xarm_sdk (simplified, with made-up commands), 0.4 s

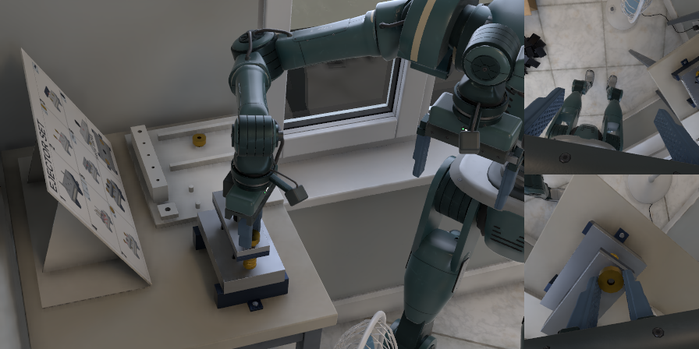R 417 -350 144, 0 -1 -100, 99 17 0, 28. L 385 -36 389, 0 0 -100, 0 -100 0, 110. Base. Camera 1318 185 1171, -66 -38 -65, -53 85 4
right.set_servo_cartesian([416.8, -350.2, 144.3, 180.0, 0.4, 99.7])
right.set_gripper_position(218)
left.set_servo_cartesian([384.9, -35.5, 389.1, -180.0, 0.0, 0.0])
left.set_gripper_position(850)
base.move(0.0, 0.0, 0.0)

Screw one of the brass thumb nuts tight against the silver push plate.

right.set_servo_cartesian([417.3, -347.7, 144.3, 179.8, -0.1, 69.3])
right.set_gripper_position(2)
left.set_servo_cartesian([385.6, -34.6, 389.0, -180.0, 0.0, 0.0])
base.move(0.1, 0.0, 0.0)
